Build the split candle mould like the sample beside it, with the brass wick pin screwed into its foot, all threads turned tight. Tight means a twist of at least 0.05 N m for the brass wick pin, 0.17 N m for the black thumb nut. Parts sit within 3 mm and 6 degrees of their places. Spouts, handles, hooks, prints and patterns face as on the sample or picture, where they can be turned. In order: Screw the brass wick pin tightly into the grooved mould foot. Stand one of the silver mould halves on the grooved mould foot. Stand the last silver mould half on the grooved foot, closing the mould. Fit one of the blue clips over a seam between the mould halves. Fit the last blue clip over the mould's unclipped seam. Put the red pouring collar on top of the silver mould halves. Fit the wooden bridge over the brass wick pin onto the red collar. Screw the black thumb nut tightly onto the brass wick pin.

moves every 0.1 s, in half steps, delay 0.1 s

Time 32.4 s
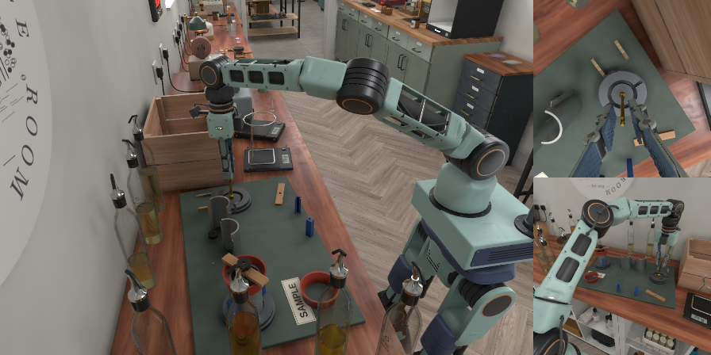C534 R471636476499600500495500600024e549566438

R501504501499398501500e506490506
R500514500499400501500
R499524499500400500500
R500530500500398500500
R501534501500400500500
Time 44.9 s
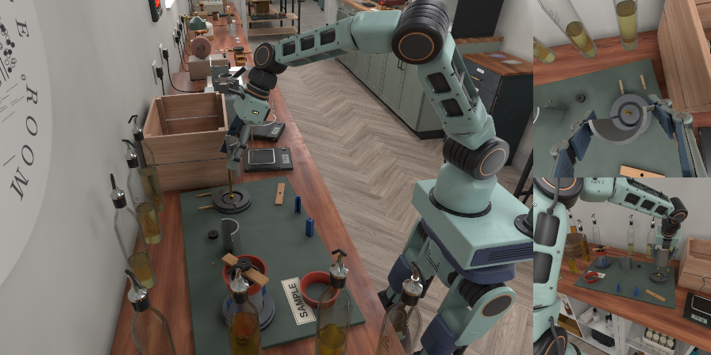C534 R472630476455588487473500596084e571542437

R503562503500502500500e479516499
R500544503
R501532501
R501514501
hold
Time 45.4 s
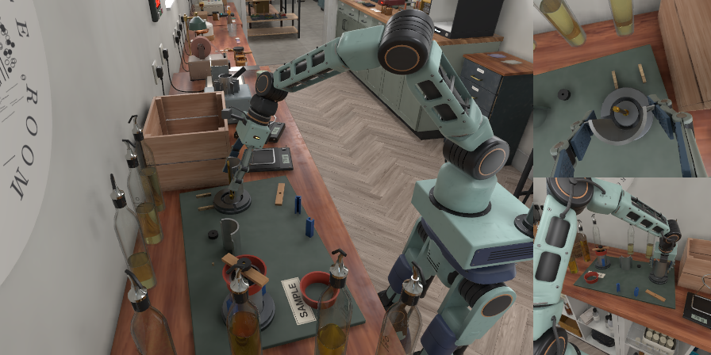C534 R473644477455588488475500597084e567545437

hold
hold
R494508497500502500500
R489518497
R490524499
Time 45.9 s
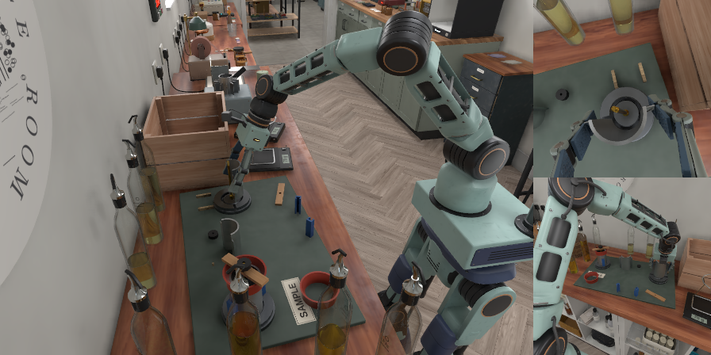C534 R472646476455588489476500597084e565547437

R497522500499500501500
R503516500
R503512500
R501508501
hold
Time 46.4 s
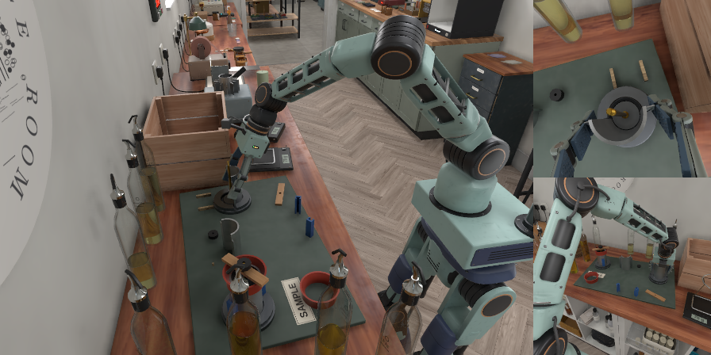C534 R471650476454588488476500597084e564548438

hold
hold
R500502500500500500522
hold
hold
hold
